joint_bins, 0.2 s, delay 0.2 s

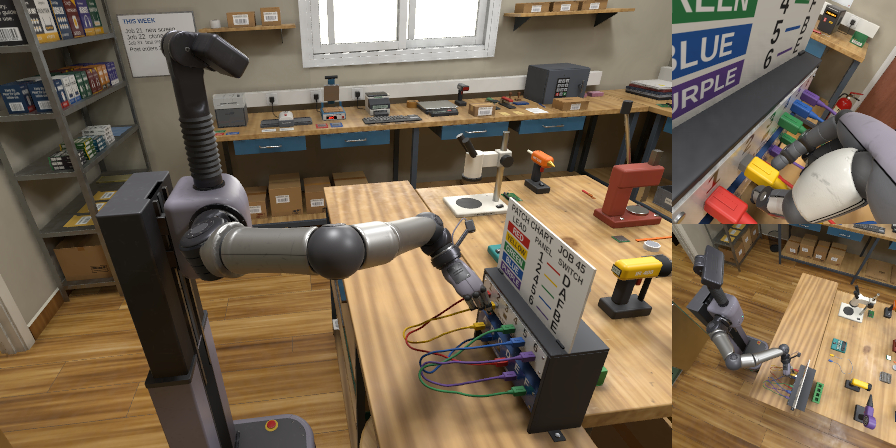R joints 110 38 60 91 58 87 -29, 613 -225 167, 49 -2 -87, 6 -100 6, 11, tips 13 24 104, 13 56 106, 6 38 53, -8 36 47. Torso joints 833. Base. Camera 251 -867 737, 8 88 -47, 99 -11 -4

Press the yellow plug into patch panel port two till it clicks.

128 132 128 135 124 128 139 40 128 128 128 128 128 128 128 128 129 128 128 129 128 128 128 128
